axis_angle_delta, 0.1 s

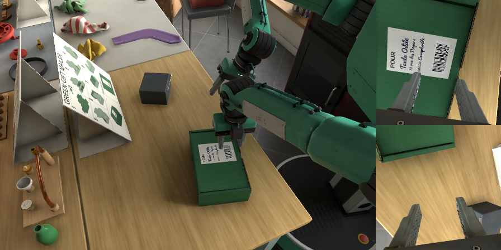R 561 -160 177, 49 -2 -87, 87 -3 49, 48. L 569 24 143, 0 0 -100, -100 4 0, 48. Base. Camera 746 473 798, -7 -64 -77, -99 15 -3

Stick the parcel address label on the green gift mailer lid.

right position: 0.0 0.0 0.0; rotation: -0.94 -0.31 0.16 0.1; gripper: 5.4
left position: 0.4 4.3 2.9; rotation: -0.85 -0.01 0.53 0.1; gripper: 5.4
base: 0.0 0.0 0.0
